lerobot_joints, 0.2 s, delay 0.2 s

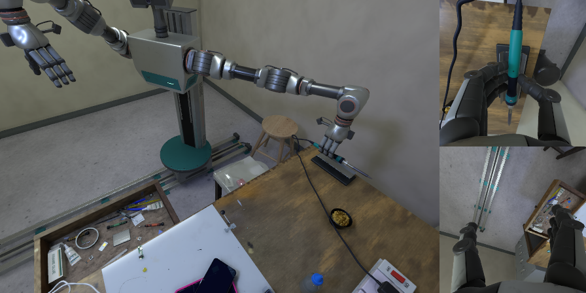R joints 130 -16 -114 28 138 -109 -47, 629 15 1156, 0 0 -100, 0 100 0, 126, tips 0 -75 145, 23 74 147, 0 74 147, -23 74 147. L joints 119 103 -91 35 -116 96 81, 178 940 832, 4 6 -100, -88 48 0, 13, tips 0 16 144, 23 -14 147, 0 -14 147, -23 -15 147. Torso joints 528. Base. Camera 934 786 1437, -65 -32 -69, -46 89 1
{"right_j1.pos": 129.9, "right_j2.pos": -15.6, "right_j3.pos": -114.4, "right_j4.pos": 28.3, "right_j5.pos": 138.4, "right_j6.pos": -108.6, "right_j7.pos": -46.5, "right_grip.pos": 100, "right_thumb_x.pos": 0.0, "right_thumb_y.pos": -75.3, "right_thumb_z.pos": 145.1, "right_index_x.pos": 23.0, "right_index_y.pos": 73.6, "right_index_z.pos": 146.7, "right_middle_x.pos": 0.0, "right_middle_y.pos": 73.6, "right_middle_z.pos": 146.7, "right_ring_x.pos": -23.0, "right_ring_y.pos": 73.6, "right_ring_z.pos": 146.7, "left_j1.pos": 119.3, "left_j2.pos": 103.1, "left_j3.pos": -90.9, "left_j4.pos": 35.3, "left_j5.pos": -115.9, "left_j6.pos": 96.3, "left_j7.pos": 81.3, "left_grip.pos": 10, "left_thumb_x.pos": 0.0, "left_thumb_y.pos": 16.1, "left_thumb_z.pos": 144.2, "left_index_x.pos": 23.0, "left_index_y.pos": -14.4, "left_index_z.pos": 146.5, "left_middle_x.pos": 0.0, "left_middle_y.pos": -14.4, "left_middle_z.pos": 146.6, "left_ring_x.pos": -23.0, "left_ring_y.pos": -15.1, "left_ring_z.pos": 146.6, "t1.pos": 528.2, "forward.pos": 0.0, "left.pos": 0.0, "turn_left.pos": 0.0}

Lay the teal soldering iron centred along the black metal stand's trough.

{"right_j1.pos": 129.9, "right_j2.pos": -15.4, "right_j3.pos": -114.4, "right_j4.pos": 28.6, "right_j5.pos": 138.5, "right_j6.pos": -108.5, "right_j7.pos": -46.4, "right_grip.pos": 100, "right_thumb_x.pos": 0.0, "right_thumb_y.pos": -75.3, "right_thumb_z.pos": 145.1, "right_index_x.pos": 23.0, "right_index_y.pos": 73.6, "right_index_z.pos": 146.8, "right_middle_x.pos": 0.0, "right_middle_y.pos": 73.6, "right_middle_z.pos": 146.8, "right_ring_x.pos": -23.0, "right_ring_y.pos": 73.6, "right_ring_z.pos": 146.8, "left_j1.pos": 120.5, "left_j2.pos": 103.3, "left_j3.pos": -97.0, "left_j4.pos": 34.6, "left_j5.pos": -112.2, "left_j6.pos": 93.5, "left_j7.pos": 81.3, "left_grip.pos": 0, "left_thumb_x.pos": 0.0, "left_thumb_y.pos": -6.1, "left_thumb_z.pos": 134.1, "left_index_x.pos": 23.0, "left_index_y.pos": -0.6, "left_index_z.pos": 140.8, "left_middle_x.pos": 0.0, "left_middle_y.pos": -1.0, "left_middle_z.pos": 141.6, "left_ring_x.pos": -23.0, "left_ring_y.pos": -2.1, "left_ring_z.pos": 141.2, "t1.pos": 528.2, "forward.pos": 0.0, "left.pos": 0.0, "turn_left.pos": 0.0}
